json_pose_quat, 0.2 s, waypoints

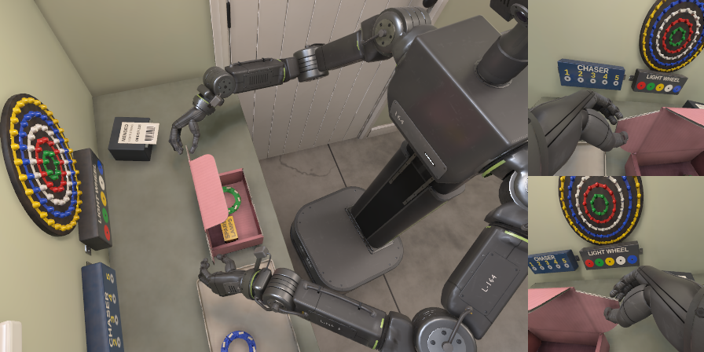R 589 -284 177, 27 72 -64, 94 -35 0, 18, tips 13 25 104, 17 55 105, 3 56 105, -11 56 102, -23 58 92. L 630 23 172, 5 -77 -64, -100 -6 0, 20, tips 13 -24 104, 20 -56 105, 5 -57 105, -9 -34 55, -18 -33 50. Base. Camera 637 214 1005, -23 -37 -90, -91 42 5
{"right": {"position": [0.589, -0.284, 0.177], "rotation": [0.240, -0.744, -0.516, -0.349], "gripper": 0.018, "thumb": [0.013, 0.025, 0.104], "index": [0.017, 0.055, 0.105], "middle": [0.003, 0.056, 0.105], "ring": [-0.011, 0.056, 0.102], "little": [-0.023, 0.058, 0.092]}, "left": {"position": [0.630, 0.023, 0.172], "rotation": [0.291, 0.660, -0.620, 0.308], "gripper": 0.020, "thumb": [0.013, -0.024, 0.104], "index": [0.020, -0.056, 0.105], "middle": [0.005, -0.057, 0.105], "ring": [-0.009, -0.034, 0.055], "little": [-0.018, -0.033, 0.050]}, "base": [0.000, 0.000, 0.000]}

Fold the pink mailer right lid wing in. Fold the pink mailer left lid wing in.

{"right": {"position": [0.590, -0.277, 0.170], "rotation": [0.239, -0.744, -0.516, -0.350], "gripper": 0.017, "thumb": [0.013, 0.028, 0.104], "index": [0.017, 0.053, 0.105], "middle": [0.003, 0.055, 0.105], "little": [-0.023, 0.057, 0.092]}, "left": {"position": [0.628, 0.017, 0.166], "rotation": [0.290, 0.660, -0.620, 0.309], "gripper": 0.018, "thumb": [0.013, -0.026, 0.104], "index": [0.020, -0.055, 0.105], "middle": [0.005, -0.057, 0.106], "ring": [-0.008, -0.034, 0.056]}}
